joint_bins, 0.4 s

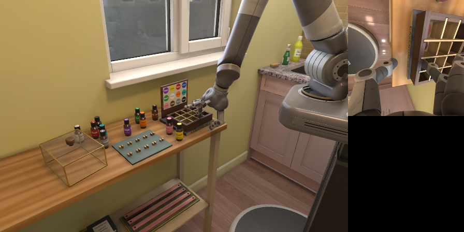R joints -40 27 -23 141 -12 -1 47, 463 80 44, 30 -8 -95, 92 -23 31, 54, tips 0 -33 176, 30 119 162, 0 45 180, -30 125 157. Torso joints 818. Base. Camera 63 930 543, 51 -73 -45, -82 -57 -1

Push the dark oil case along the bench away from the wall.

113 126 120 136 134 124 131 49 128 128 128 128 128 128 128 119 126 128 128 128 128 128 128 128
